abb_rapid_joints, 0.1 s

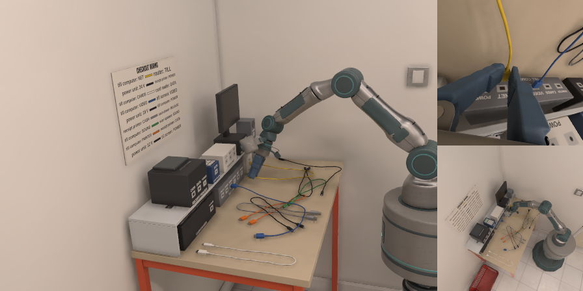R joints 3 40 86 32 39 -29, 728 46 872, 32 32 -89, -10 95 31, 12. Torso joints 79. Base. Camera 8 1621 1594, 46 -83 -31, -88 -46 -8
MoveAbsJ [3.1,40.3,86.5,32.3,39.1,-28.5], vmax, fine, tool0;
g_MoveTo 12.4;
Set_torso [78.6];
Set_base [0.0,0.0,0.0];

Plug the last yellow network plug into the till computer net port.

MoveAbsJ [3.0,40.9,85.5,32.0,39.4,-28.0], vmax, fine, tool0;
g_MoveTo 0.0;
